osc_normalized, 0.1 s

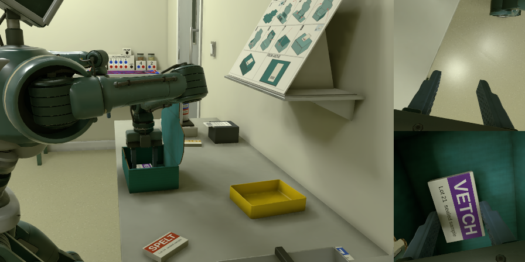R 388 29 40, 1 -1 -100, 94 -35 1, 55. L 355 306 163, 0 0 -100, -98 18 0, 50. Base. Camera -159 -983 464, 58 77 -26, 80 -59 2

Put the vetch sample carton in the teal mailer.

[0.000, 0.000, -0.028, 0.000, 0.000, 0.000, 0.04, 0.000, 0.000, 0.000, 0.000, 0.000, 0.000, 0.10, 0.000, 0.000, 0.000]
